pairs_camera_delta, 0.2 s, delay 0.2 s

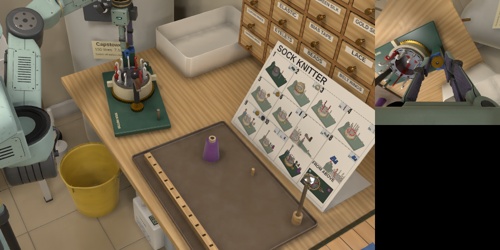R -213 -279 1577, -2 73 68, 14 -67 73, 32. Base. Camera 1016, 2 -73 -68

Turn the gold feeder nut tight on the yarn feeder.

position x=+0 y=+0 z=+0 rotation rx=+0.7 ry=-30.6 rz=-28.5 grip=-32 | base forward=+0 left=+0 turn_left=+0.0
